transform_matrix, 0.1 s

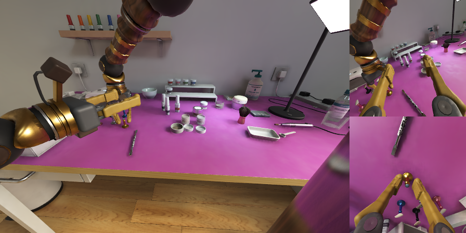R 622 -192 38, 0 0 -100, 40 91 0, 24. L 463 -157 182, 31 -95 0, -95 -31 0, 70. Camera 157 -62 283, 65 -60 -47, -67 -74 1
right matrix: -0.915 0.404 -0.004 0.622 0.404 0.915 0.002 -0.192 0.004 0.000 -1.000 0.038; gripper: 0.024
left matrix: 0.003 -0.950 0.313 0.463 -0.004 -0.313 -0.950 -0.157 1.000 0.002 -0.004 0.182; gripper: 0.070

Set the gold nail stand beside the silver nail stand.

right matrix: -0.916 0.401 -0.002 0.623 0.401 0.916 0.003 -0.192 0.003 0.002 -1.000 0.058; gripper: 0.064
left matrix: 0.004 -0.950 0.314 0.455 -0.003 -0.314 -0.950 -0.134 1.000 0.003 -0.004 0.182
